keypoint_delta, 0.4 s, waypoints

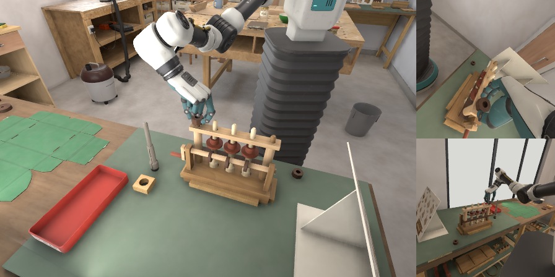R -28 366 532, 0 100 0, 94 0 -34, 28, tips 15 25 124, 24 67 125, 6 68 125, -10 43 56, -22 42 51. Base. Camera 607, 0 65 76, 100 -1 0

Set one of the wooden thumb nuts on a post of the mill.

R501501500514499499482500501t501515496i499493498m500491497r500500500l500500500 B500500500
